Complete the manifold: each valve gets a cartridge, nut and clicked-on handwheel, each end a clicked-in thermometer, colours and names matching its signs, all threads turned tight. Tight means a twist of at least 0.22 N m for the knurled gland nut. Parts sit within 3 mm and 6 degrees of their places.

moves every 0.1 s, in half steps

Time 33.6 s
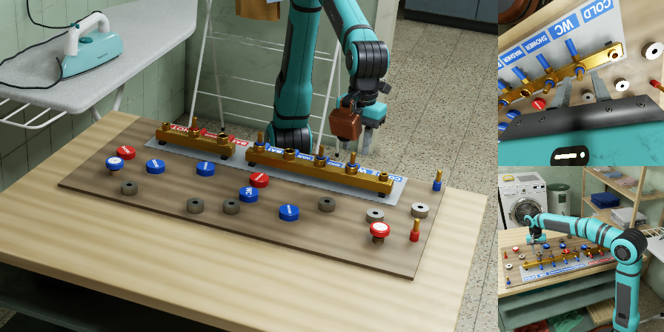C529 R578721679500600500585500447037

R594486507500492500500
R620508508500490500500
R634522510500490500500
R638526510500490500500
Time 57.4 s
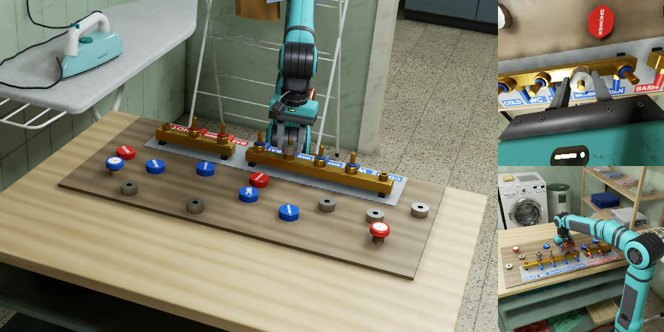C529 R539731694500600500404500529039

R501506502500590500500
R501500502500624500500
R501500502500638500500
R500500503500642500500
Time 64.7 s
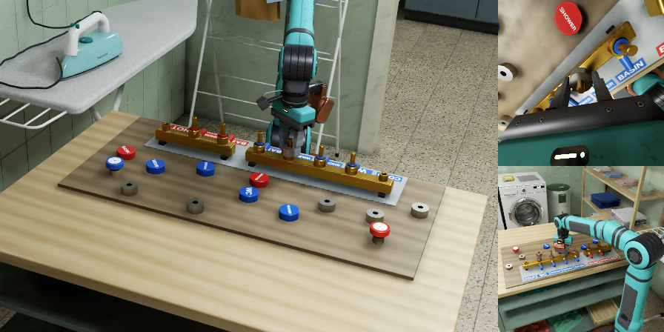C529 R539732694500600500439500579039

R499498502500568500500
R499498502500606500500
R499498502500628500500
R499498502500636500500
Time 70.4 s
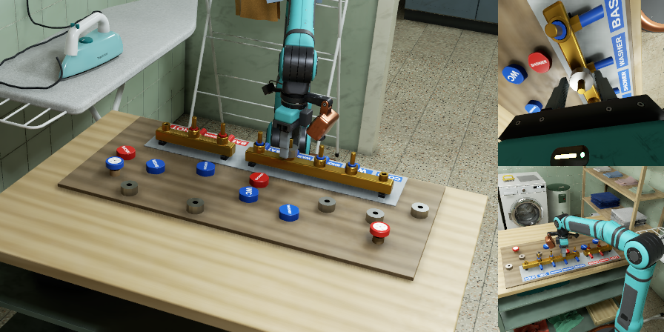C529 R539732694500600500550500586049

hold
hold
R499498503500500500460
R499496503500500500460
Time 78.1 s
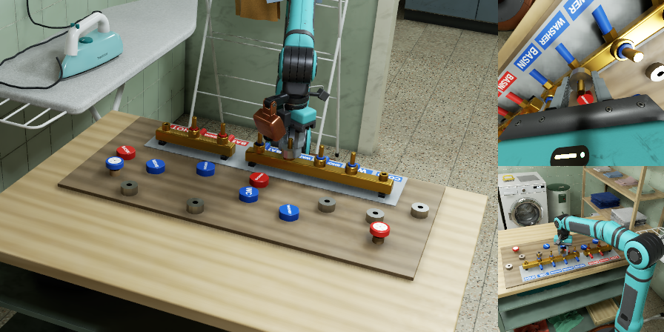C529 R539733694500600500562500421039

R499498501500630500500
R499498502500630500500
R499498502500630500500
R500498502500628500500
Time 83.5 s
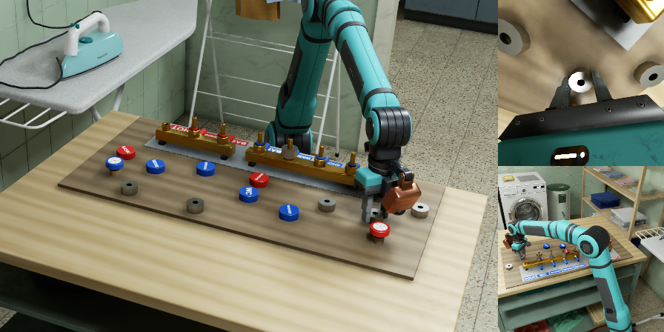C529 R587746643500600500590500544039

R499496502500500500490
R499496502500500500490
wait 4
R500470504498494499500
R499444506498482499500
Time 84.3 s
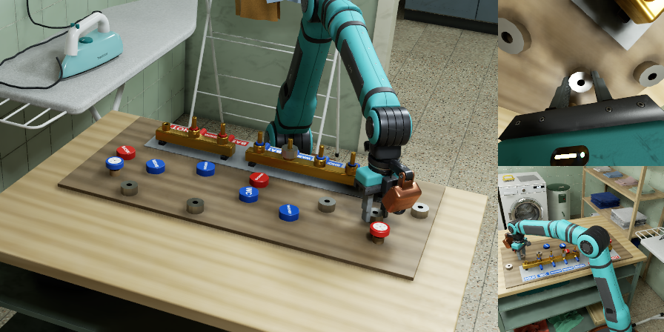C529 R587744643500600500589500545039

R497428514498452499500
R492428523500420500500
R488434542500394500500
R483438559500380500500
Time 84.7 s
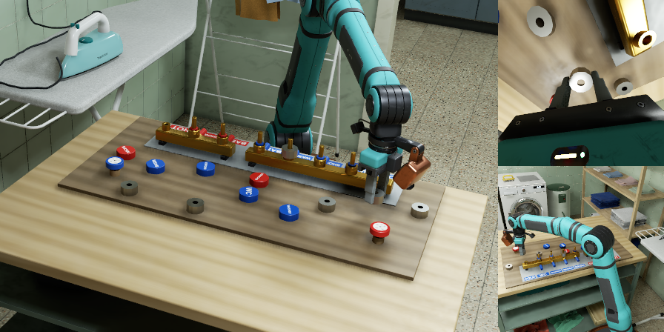C529 R586733647500600500559500581039

R478438572500374500500
R476440577500370500500
R476440579500368500500
R476444581500366500500
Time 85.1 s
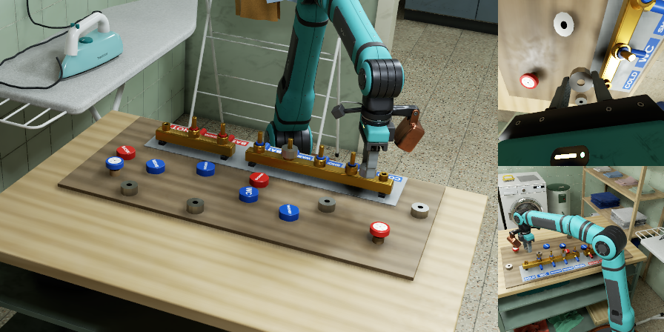C529 R582723660500600500486500599039

R477450581500366500500
R477462579500366502500
R479476574499370502500
R480488567502374501500
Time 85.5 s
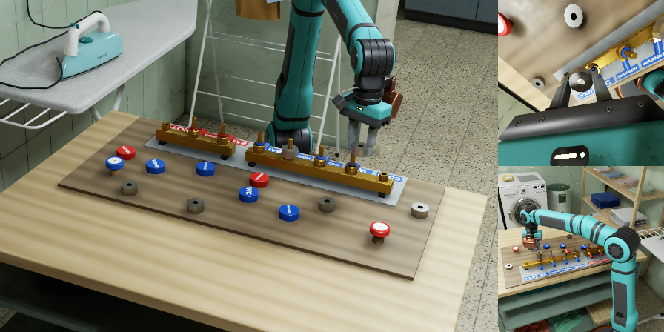C529 R578717673500600499420501561039

R484496553501378501500
R487498539501390502500
R493498525500422500500
hold
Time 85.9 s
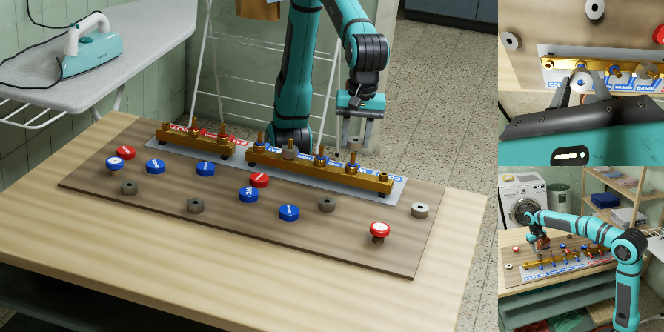C529 R576717679500600500400500506039

hold
hold
hold
R498508504
R500518504
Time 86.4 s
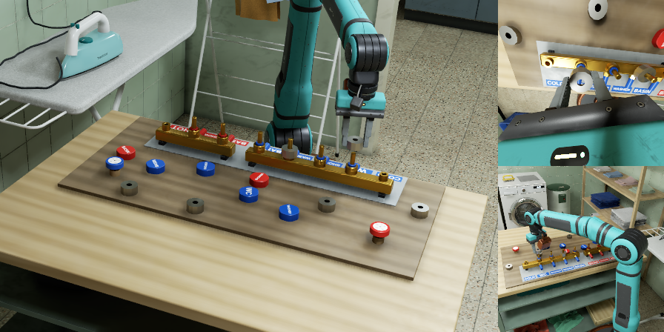C529 R576718679500600500400500504039

R500524504
R500524502
R498528502
R498534502
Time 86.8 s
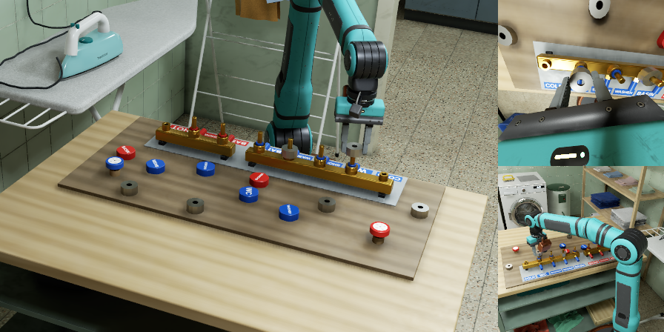C529 R576723679500600500400500504039

R498538502
R500538502
R500532502
R500526504500508500500
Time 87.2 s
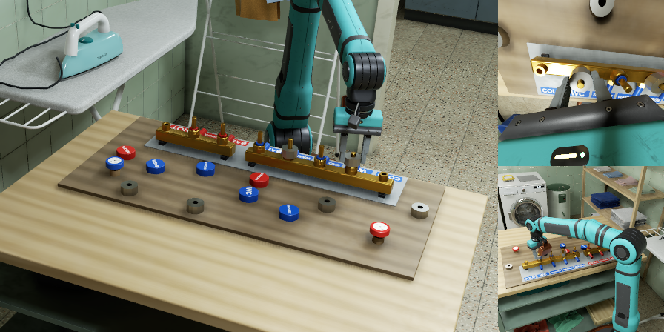C529 R576729679500600500400500504039

R500516504500546500500
R500506502500590500500
R500500502500624500500
R499500502500638500500
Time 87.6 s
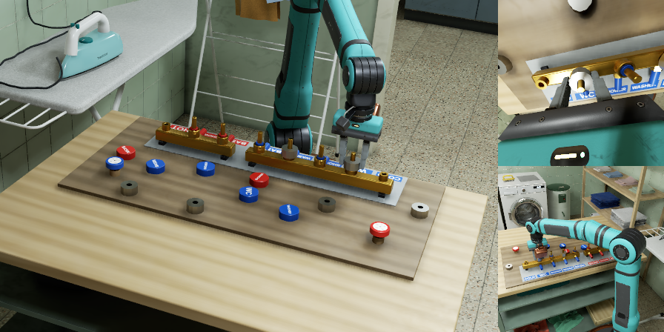C529 R576731679500600500410500543039

R498500501500642500500
R498500501500644500500
R499500502500644500500
R499500502500644500500
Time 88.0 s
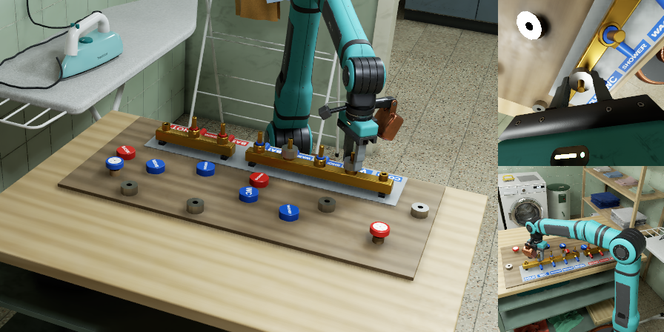C529 R576732679500600500472500596039

R499500502500642500500
R498500500500642500500
R498500500500642500500
R498500501500644500500
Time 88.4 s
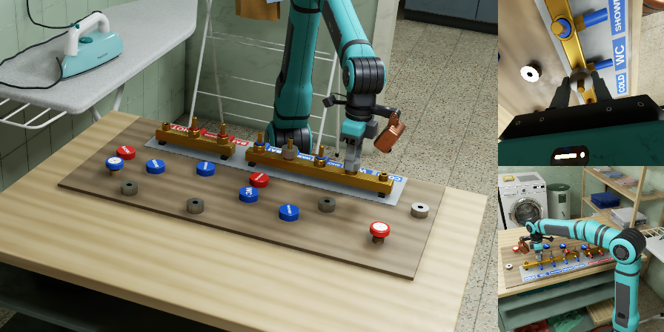C529 R576732679500600500552500585039

R498500501500644500500
R499500501500644500500
R497500501500642500500
R497500501500642500500
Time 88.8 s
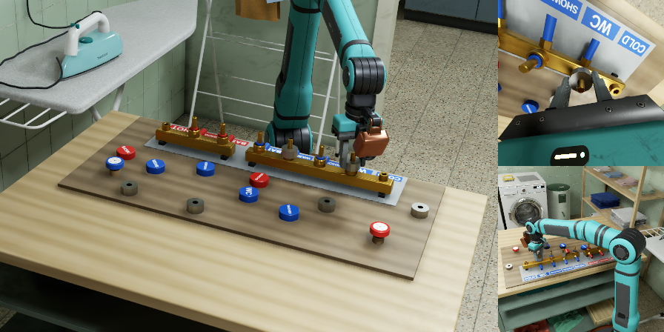C529 R576732679500600500598500518039

R498500502500642500500
R498500502500644500500
R498498500500644500500
R496498502500644500500
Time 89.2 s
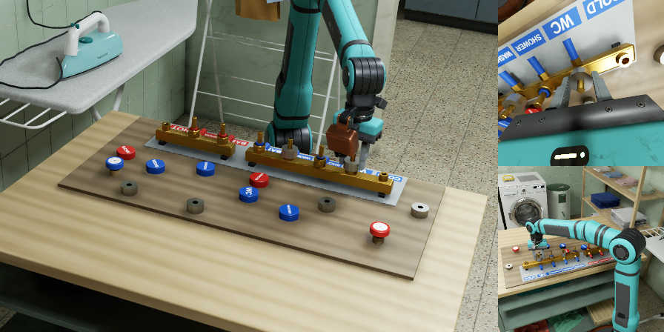C529 R576732679500600500579500439039

R497498502500644500500
R497498503500642500500
R498498504500642500500
R498498501500642500500
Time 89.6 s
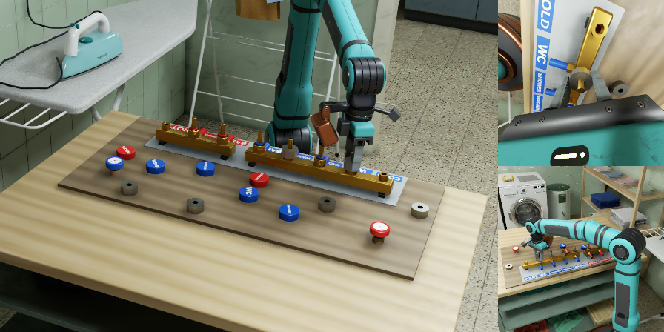C529 R576732679500600500508500400039

R498498502500644500500
R498498502500644500500
R499498503500644500500
R499498503500636500500
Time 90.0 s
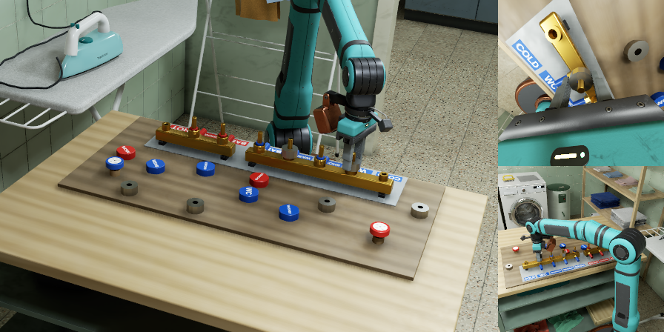C529 R576732679500600500431500428039

R499498501500596500500
R499498502500552500500
hold
hold
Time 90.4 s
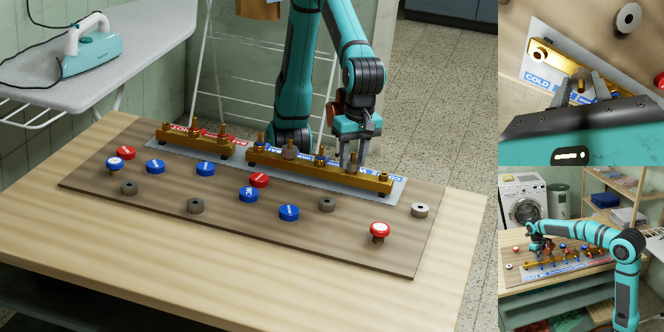C529 R576732679500600500407500463039

hold
hold
R499498502500500500510
hold
hold
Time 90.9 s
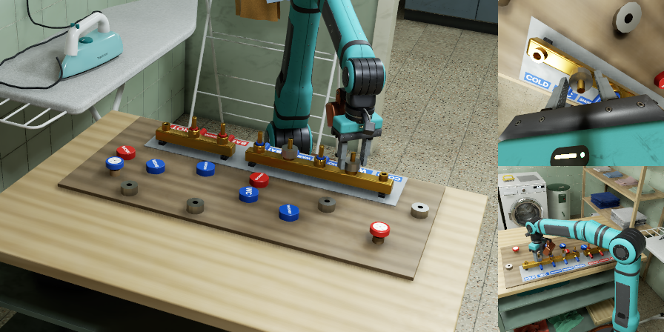C529 R576732679500600500407500463049

hold
R499496504500476500500
R499496502500432500500
R499496502498392499500
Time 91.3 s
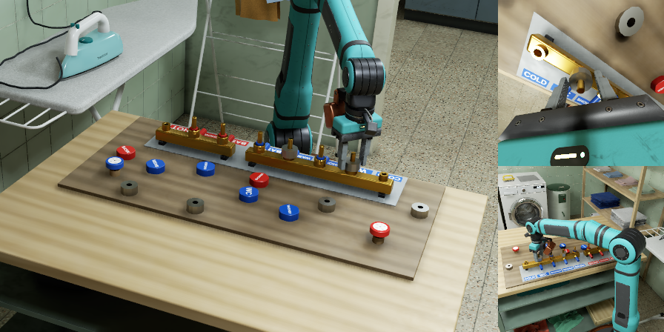C529 R576732679500600500413500451049

R499498502498372499500
R499498502500366500500
R500498503498364501500
R499498503498364501500
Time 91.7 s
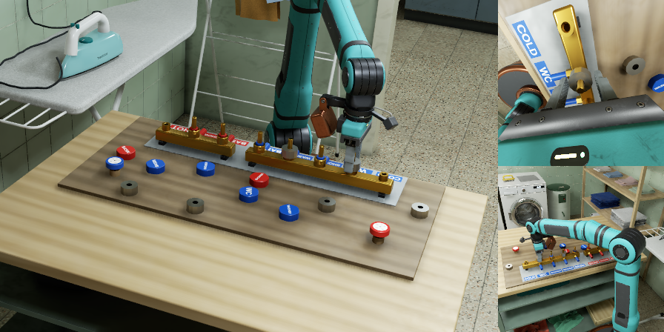C529 R576732679500600500471500404049

R499496502498364501500
R498496502500364500500
R500496502500364500500
R501498503500364500500
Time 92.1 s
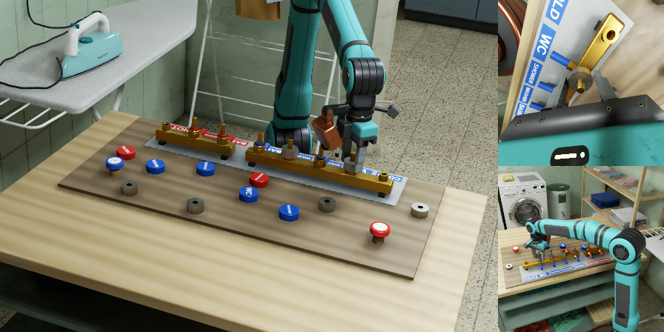C529 R576732679500600500549500413049

R501496503500364500500
R500498503500364500500
R500498503500364500500
R499498503499362498500
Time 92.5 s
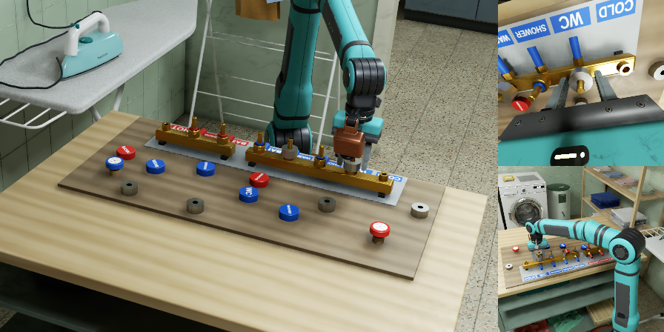C529 R576732679500600500594500466049

R499496502500362498500
R498496502500364500500
R498496502500364500500
R499496502500364500500
